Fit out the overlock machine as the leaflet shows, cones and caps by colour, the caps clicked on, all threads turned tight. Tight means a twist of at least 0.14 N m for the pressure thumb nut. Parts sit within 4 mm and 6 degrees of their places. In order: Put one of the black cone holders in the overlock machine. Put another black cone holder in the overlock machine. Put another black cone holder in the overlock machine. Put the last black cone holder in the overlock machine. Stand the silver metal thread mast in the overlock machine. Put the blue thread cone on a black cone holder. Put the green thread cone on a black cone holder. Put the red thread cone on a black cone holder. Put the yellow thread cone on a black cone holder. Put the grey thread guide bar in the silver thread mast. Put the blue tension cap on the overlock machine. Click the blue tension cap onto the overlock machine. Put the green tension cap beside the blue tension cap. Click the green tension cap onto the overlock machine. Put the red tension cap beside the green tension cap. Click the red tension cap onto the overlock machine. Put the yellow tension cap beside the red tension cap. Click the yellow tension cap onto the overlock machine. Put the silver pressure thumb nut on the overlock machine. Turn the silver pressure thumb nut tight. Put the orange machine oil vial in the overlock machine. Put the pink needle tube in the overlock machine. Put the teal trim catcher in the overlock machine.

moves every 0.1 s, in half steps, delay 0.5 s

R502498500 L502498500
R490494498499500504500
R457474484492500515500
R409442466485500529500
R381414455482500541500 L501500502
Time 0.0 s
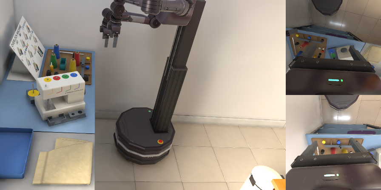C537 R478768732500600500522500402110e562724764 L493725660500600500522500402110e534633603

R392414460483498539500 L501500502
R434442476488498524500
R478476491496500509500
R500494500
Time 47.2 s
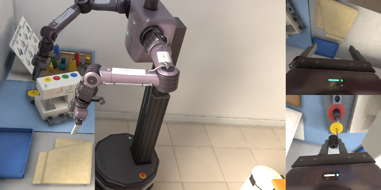C537 R383785620472594481556500417030e443683688 L461743494474597503527510404110e552662492

hold
hold
R504504501
R506508501
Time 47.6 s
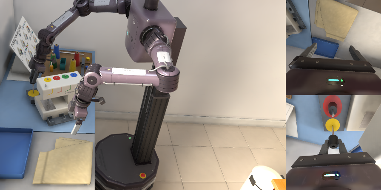C537 R382786615473594479560500420030e442685682 L461743494474597503527510404110e552662491

R503510503
R501510504
R503510505
R503508503
R501504502500500502500
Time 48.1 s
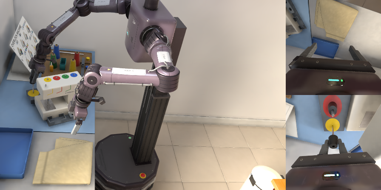C537 R382787615473594479560500420030e442686681 L461743494474597503527510404110e552662491

hold
hold
R501524502
R501550504
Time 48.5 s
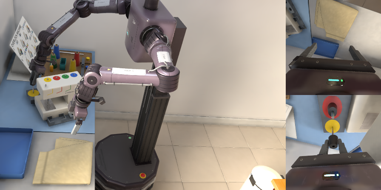C537 R382789615473594479560500420030e443687681 L461743494474597503527510404110e552662491

R503562503
R501558502500500500500e512534458
R503544503
R501526502
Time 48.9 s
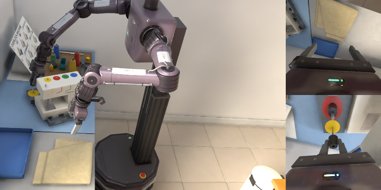C537 R382790615472594479560500420030e443687681 L461743494474597503527510404110e552662491

R503516503
R503508503500500500514
R501502502
hold
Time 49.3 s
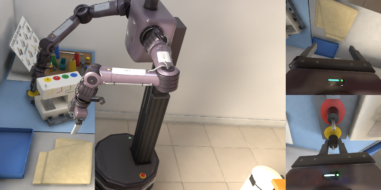C537 R382803615473594480560500420030e445695675 L461743494474597503527510404110e552662491

hold
hold
hold
hold
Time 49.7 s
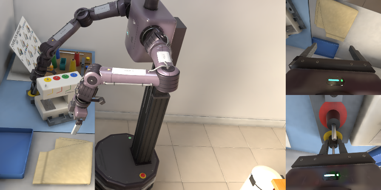C537 R382807615473594480560500420030e446698672 L461743494474597503527510404110e552662491

hold
R503498505
hold
R503496503
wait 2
R503478503
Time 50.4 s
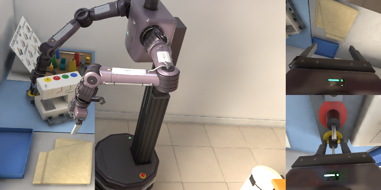C537 R382807615473594480560500420044e446698671 L461743494474597503527510404110e552662491

R503454503
R501426506500498500500
R505412514500494500500e483444539
R510424535502484499500
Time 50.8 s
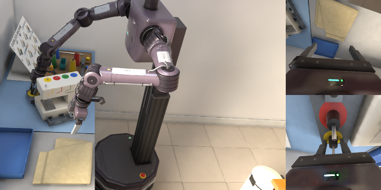C537 R382807615473594480560500420044e446697672 L461743494474597503527510404110e552662491

R515452557505472495500
R517472568506466493500
R518482570503464495500
R518490570505464495500
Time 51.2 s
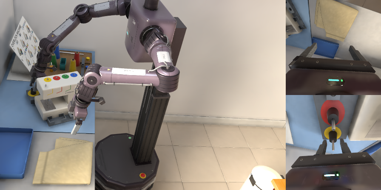C537 R382795615473594479561500421044e443688681 L461743494474597503527510404110e552662491

R518496572507464496500
R516496570507464496500
R518498570507466497500
R516498570507466497500e506480520
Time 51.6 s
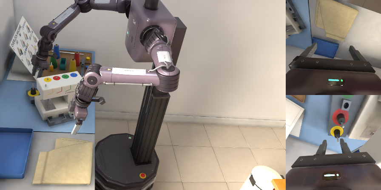C537 R385785627480595477576501436044e443680693 L461743494474597503527510404110e552662491

R516500572507466497486e503482515
R516500570507464497500e505484514
R518502570507464497500e510496519
R516500570506466499500e509498521
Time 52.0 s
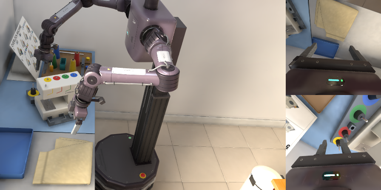C537 R389785641489597478590500456044e445677699 L461743494474597503527510404110e552662491

R516500572508466500500e511502521
R516498572508464500500e512500519
R516500572508464500500e508500516
R514500571508466502500e512500519
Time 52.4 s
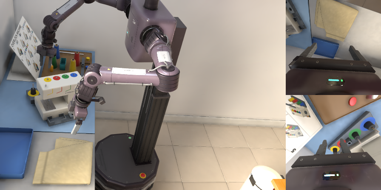C537 R393785658497598481599500485044e447673706 L461743494474597503527510404110e552662491

R516500572508466502500e517506525
R516500570506464501500e519508525
R514500569505464503500
R514500571507464504500
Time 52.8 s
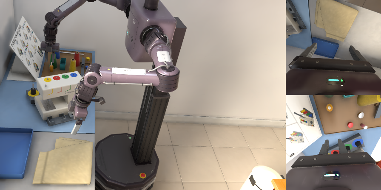C537 R396785674502599487599500512030e450672712 L461743494474597503527510404110e552662491

R514500569507464504500e515504522
R514498569505466503500
R516500572505466503500
R512504569505464505500
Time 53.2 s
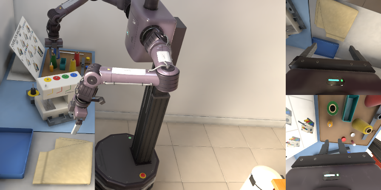C537 R399785687503600492594500535030e454673718 L461743494474597503527510404110e552662491

R512508569507464506500e522506522
R512512571507464506500
R514518569504466507500
R514522569503466507500
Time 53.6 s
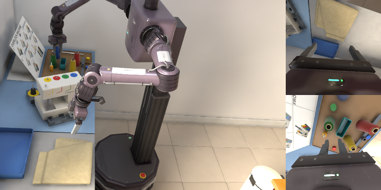C537 R402785705502600498579500561030e460672725 L461743494474597503527510404110e552662491

R514526569503464507500
R513528567504464507500
R511528566504464507500e516520510
R513528567503466507500e516524510
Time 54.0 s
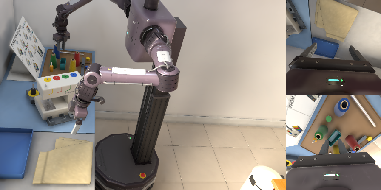C537 R404787718498600502562500579030e464673729 L461743494474597503527510404110e552663491

R514528569501466506500
R511526564500464508500
R512524562502466509500
R512520554501472506500
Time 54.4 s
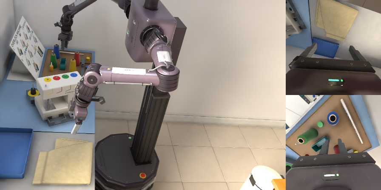C537 R407793733493600503538500592030e469674733 L461743494474597503527510404110e552663491

R510516544501476506500
R507512530501482504500
R504508517500490502500
R503502507500496502500
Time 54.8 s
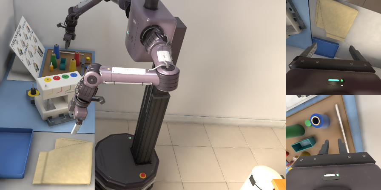C537 R409800748487599501512500599030e472678735 L461743494474597503527510404110e552662491

hold
hold
R502498499
hold
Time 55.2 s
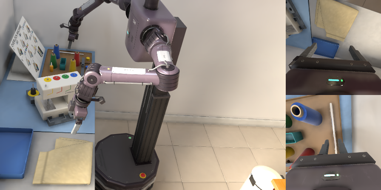C537 R411804759483599499492500600030e472682734 L461743494474597503527510404110e552662491

hold
R503498497
R501500496
hold
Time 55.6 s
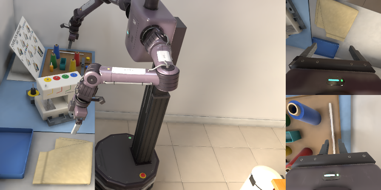C537 R411805759482598499491500600030e473682735 L461743494474597503527510404110e552662491

R502498499
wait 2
R500520500
R498542500
R499552498
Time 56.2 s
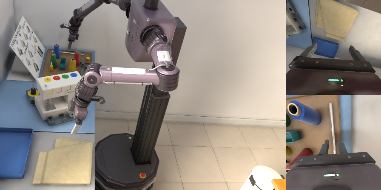C537 R411805759482598499491500600030e472682734 L461743494474597503527510404110e552662491

R500548498500500500500
R503536497
R502520499
R504506501
hold
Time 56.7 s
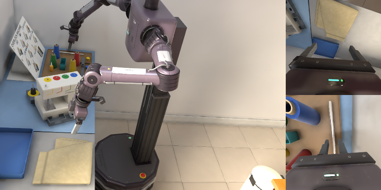C537 R411810759482598499491500600030e470686732 L461743494474597503527510404110e552662491

R502498499
R502498500500500500470
R502498500
hold
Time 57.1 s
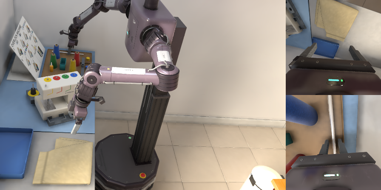C537 R411818759483598498491500600030e469695726 L460743494474597503527510404110e552662491

hold
hold
hold
hold
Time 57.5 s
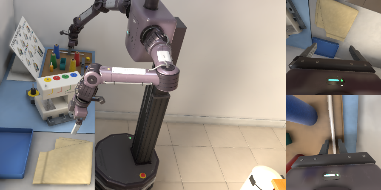C537 R411819759483598498491500600030e469696726 L461743494474597503527510404110e552662491

hold
hold
hold
R502496500
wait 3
R500480498
R501460496500502500500
R506436491501504496500
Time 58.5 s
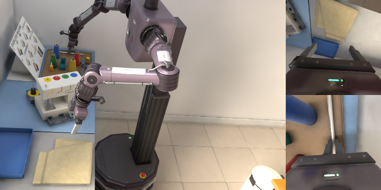C537 R411818759483598498491500600011e469696726 L461743494474597503527510404110e552662491

R511418480500506492500
R518406469501512488500
R522402460499514485500
R522404452498516481500
R523410446499520477500
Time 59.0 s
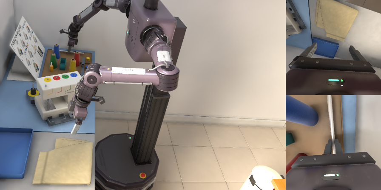C537 R411815759483598499492500600011e469691729 L460743494474597503527510404110e552662491

R525426436498524475500
R527442430498526475500
R526454426496526472500
R524460424494526472500
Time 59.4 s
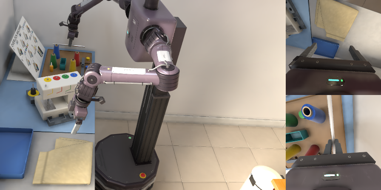C537 R414795753490600500500500600011e475675738 L461743494474597503527510404110e552662491

R522468423492526473500
R520476423491526475500
R518484424490526475500
R516488424490526475500e455502463
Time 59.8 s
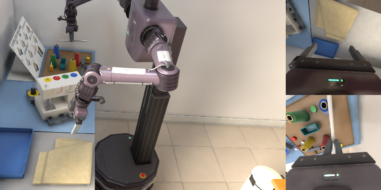C537 R419778737510600498519500598011e476670738 L461743494474597503527510404110e551662491

R514492423487526476500e457498463
R508492422487526478500e461504464
R506492421487526478500e464504463
R506490421485524478500e466504461
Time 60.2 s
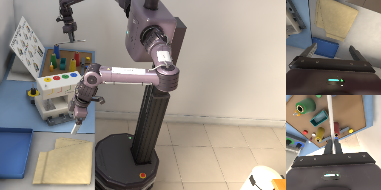C537 R423772723526596490536500593011e470670735 L461743494474597503527510404110e552662491

R504490423482524479500e473506465
R500492422482526481500
R496490423482526481500
R496490423481526483500e490516483
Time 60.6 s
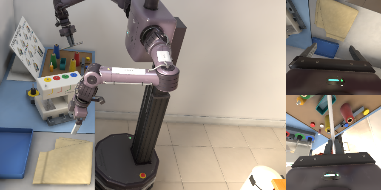C537 R425771706539588475554500584011e462671728 L461743494474597503527510404110e552662491

R494490422479526485500
R491490424479526485500
R487490425479526485500
R483490424477526486500
